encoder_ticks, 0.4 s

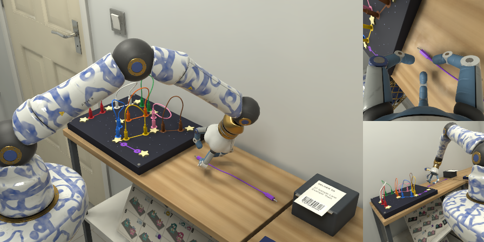R joints 28 54 -1 74 33 73 45, 560 -131 33, 0 58 -81, 0 -81 -58, 40, tips 0 -28 133, 24 14 132, -24 14 132. Torso joints 544. Base. Camera -247 -901 788, 59 64 -50, 72 -69 -2
2372,2666,2037,2892,2422,2883,2561,40,0,-28,133,24,14,132,-24,14,132,544,0,0,2048

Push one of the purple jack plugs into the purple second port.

2362,2680,2041,2891,2424,2869,2560,29,0,-22,133,20,11,132,-20,12,132,544,0,0,2048
